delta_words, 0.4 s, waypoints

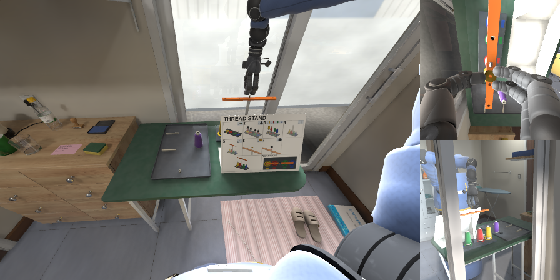R 204 327 737, -1 100 0, 1 0 -100, 12, tips 0 -20 159, 15 15 161, -15 15 160. Base. Camera 638, 0 68 73, 100 0 0

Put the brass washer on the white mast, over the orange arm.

R right 10 down 4 near 1 tipaway 5 tipright 1 close 12t500503499i500498499m500498499 B500500500
